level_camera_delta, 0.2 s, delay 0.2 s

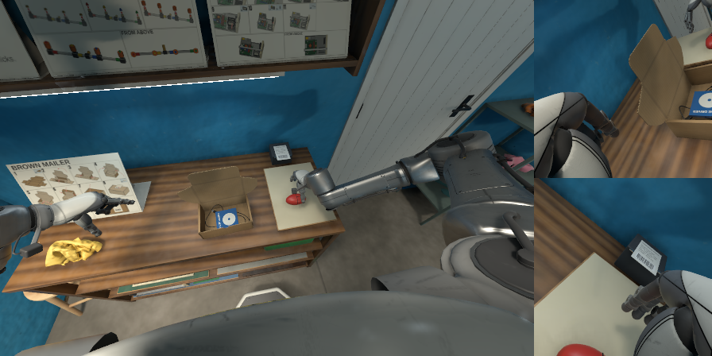R 142 688 465, 0 100 0, -22 0 98, 104, tips 9 -10 133, 25 112 135, 7 113 135, -12 113 132. L -487 530 251, 7 99 12, -50 14 -86, 73, tips 9 10 133, 16 -112 134, 6 -47 80, -11 -43 71. Base. Head -10 52. Camera 1622, 0 79 61, 100 0 0

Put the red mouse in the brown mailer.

R502522501500500500488t501509501i500491501m500493500r500493500 L500500500500500500499t501500500i500500500m500500500r500500500
